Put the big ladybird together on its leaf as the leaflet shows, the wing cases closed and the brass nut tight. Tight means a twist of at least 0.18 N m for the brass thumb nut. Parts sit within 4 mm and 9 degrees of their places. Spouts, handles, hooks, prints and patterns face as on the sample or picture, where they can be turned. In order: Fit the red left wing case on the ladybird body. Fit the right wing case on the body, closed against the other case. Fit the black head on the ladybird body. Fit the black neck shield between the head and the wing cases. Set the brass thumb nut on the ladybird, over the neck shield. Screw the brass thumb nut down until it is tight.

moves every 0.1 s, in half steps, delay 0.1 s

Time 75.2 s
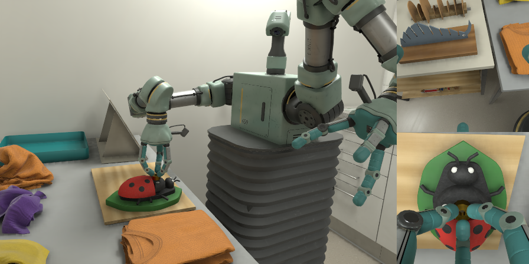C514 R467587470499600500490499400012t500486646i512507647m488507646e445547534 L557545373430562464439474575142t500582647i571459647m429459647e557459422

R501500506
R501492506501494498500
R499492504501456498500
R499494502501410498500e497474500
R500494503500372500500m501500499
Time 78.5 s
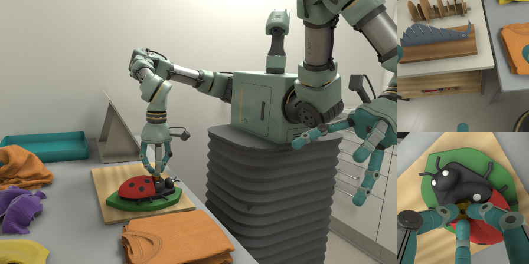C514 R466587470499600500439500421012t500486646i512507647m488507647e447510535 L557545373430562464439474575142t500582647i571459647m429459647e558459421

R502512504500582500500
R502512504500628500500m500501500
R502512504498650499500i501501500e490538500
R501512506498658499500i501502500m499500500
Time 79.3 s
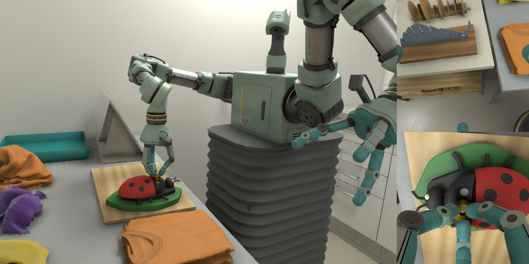C514 R466588470499600500404499526012t500486647i512506646m489508645e445516536 L557545373430562464439474575142t500582647i571459647m429459647e558459421

R502510504500662500500t500504498i496499499m503497499
R502510504500662500500t500507496i492496496m507494496
R502510504498662499500t500507496i490496495m508494495e493548500
R502508504498662499500t500507497e492548504
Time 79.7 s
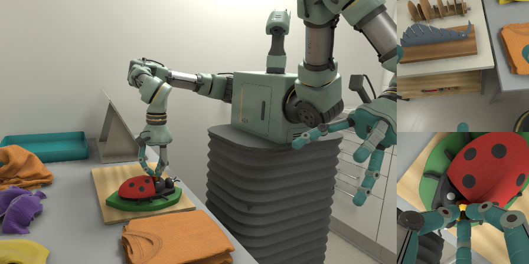C514 R466588470499600500445499584007t500488645i510505644m491506644e445519536 L557545373430562464439474575142t500582647i571459647m429459647e558459421

R500504507500664500500e493548503
R499504509500664500500t500504499m503499499
R499504509502664501500t500495502i505504504m494504504
R499506509502662501500t500495502
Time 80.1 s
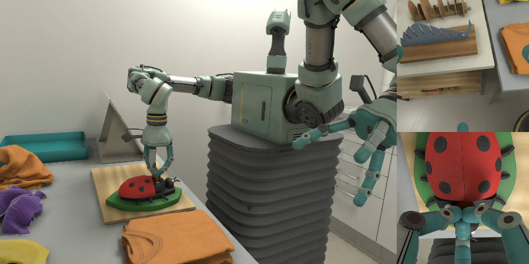C514 R467588469500600499535501594001t500490645i507503643m494503642e444527536 L557545373430562464439474575142t500582647i571459647m429459647e558459421

R501506508501662498500t500495503
R501506506500662500500t500495503i506504504m495503504
R501508506501662498500i506505504m494503504
R501508506501662498500i506506504m494503504
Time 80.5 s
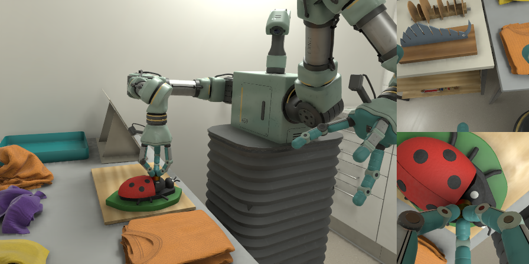C514 R466588470499600499589501546006t500487646i509504644m491505644e443531536 L557545373430562464439474575142t500582647i571459647m429459647e558459421

R501508506501662498500t500496502i507506504m493504504e503556492
R502510504500662500500t500498501i507507504e503562495
R502510504500664500500i508507504m492503504
R502510504500664500500i508507504m491503504
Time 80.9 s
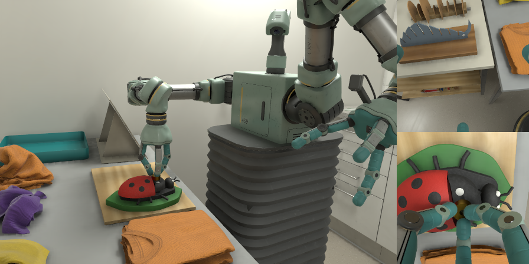C514 R466588470500600500590500456010t500483648i510505645m491507645e444539536 L557546373430562465439474575142t500582647i571459647m429459647e558459421

R502510504500662500500t500502499i508508504
R502510504501662498500i508508504m490503504
R502510504501654498500t500503498i509507504
R500510503501616498500t500502499i509507504m490503504
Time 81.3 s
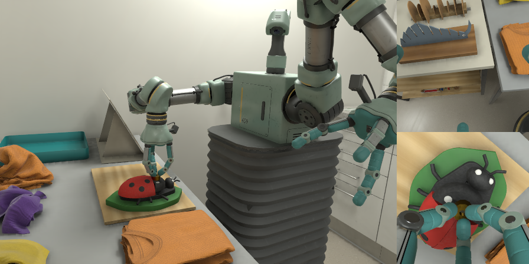C514 R466588470499600500528500404011t500484647i510507646m490507646e445546534 L557545373430562464439474575142t500582647i571459647m429459647e558459421

R500510503500572500500i509507504m490503504
Rm489503504
Ri509506504
Ri510506505
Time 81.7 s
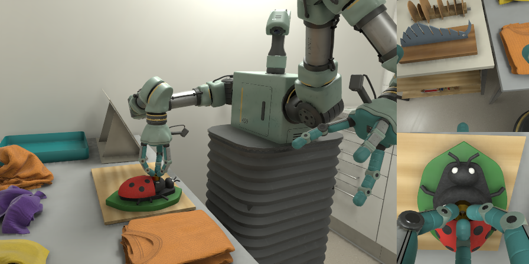C514 R467588470500600500490500401011t500486647i511507646m489507646e445548534 L557545373430562464439474575142t500582647i571459647m429459647e558459421

Rm489504505
Rm489504505
Ri511506505
Ri511505505
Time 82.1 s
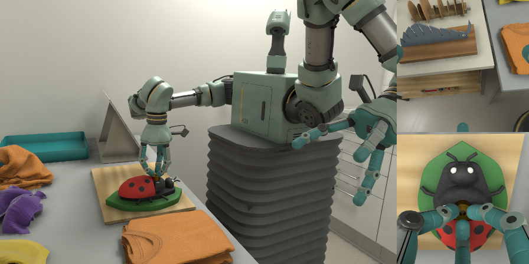C514 R466588470499600500488499401013t500486647i513509647m488507646e445548534 L557545373430562464439474575142t500582647i571459647m429459647e558459421

Ri500499499
R502502504i493495497m490505504
R501494506501496498500i492495496
R499492504501460498500
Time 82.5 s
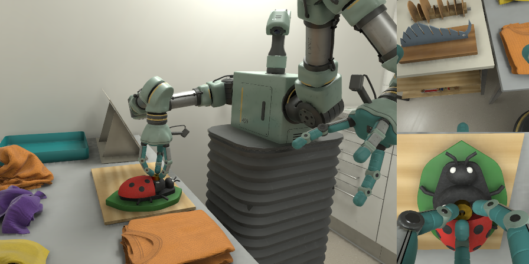C514 R467588470499600500488500401015t500486647i516509648m487506647e445548534 L557545373430562464439474575142t500582647i571459647m429459647e558459421

R498492503501414498500m491505504
R500494503501376498500m499501501
R502494504500354500500m506498498
R503496502500346500500m508497497e495456504
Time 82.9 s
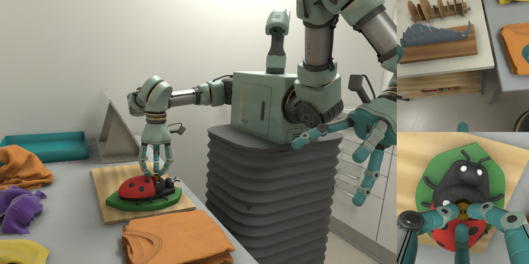C514 R466587470500600500520500402019t500486647i513507646m479511650e444545534 L557545373430562464439474575142t500582647i571459647m429459647e558459421

R500496503500344500500
R500498503500344500500
R500496503500344500500m502499499
R500498503500342500500
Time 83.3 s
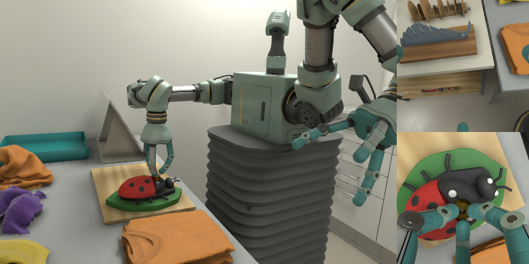C514 R466587470500600500590500456013t500486647i512507646m487508647e443536536 L557545373430562464439474575142t500582647i571459647m429459647e558459422

R503498502500342500500
R500498503500342500500e500462503
R500498503500342500500
R500498503500342500500
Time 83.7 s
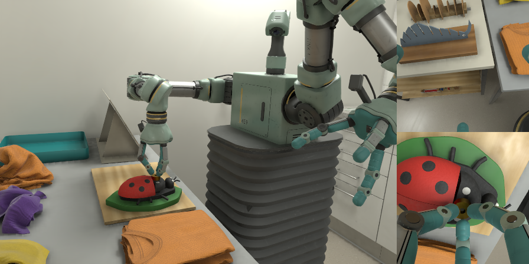C514 R467587470500600500593500537013t500486647i512507646m488507647e443530536 L557545373430562464439474575142t500582647i571459647m429459647e558459421

R500496503500342500500
R500496503500342500500
R500496503500342500500
R500498503500342500500e505470496
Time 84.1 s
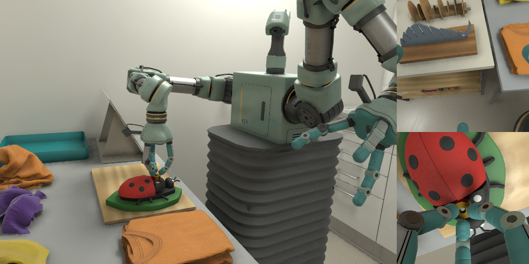C514 R466587470500600500536500593013t500486647i512507646m488507647e444523536 L557545373430562464439474575142t500582647i571459647m429459647e558459421

R500498503500342500500
R502498501500342500500
R502498501500342500500
R502498504500342500500
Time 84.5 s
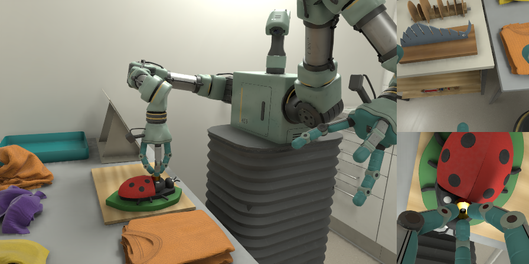C514 R466587470500600500456500590013t500486647i512507646m488507647e445519536 L557545373430562464439474575142t500582647i571459647m429459647e558459421

R502496504500342500500
R500498503500342500500
R500496503502342501500
R500498503502342501500e505482496
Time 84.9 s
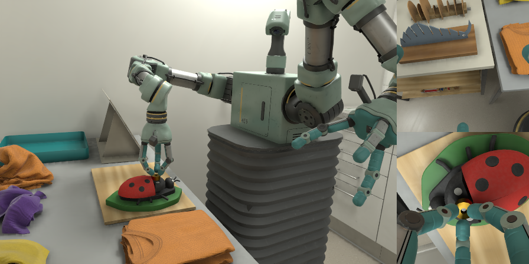C514 R467587470500600500404500528013t500486647i512507646m488507647e446514536 L557545373430562464439474575142t500582647i571459647m429459647e558459421

R500496503502342501500
R500498503501342498500
R500498503501346498500
R500506503501382498500
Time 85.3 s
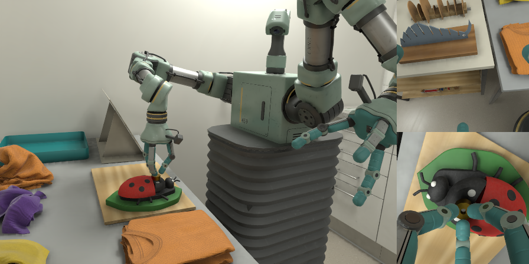C514 R467587470499600500415500448013t500486647i512507646m488507647e447511535 L557545373430562464439474575142t500582647i571459647m429459647e558459421

R500516503500432500500
R500518503500510500500
R500512503500576500500
R502512504500624500500
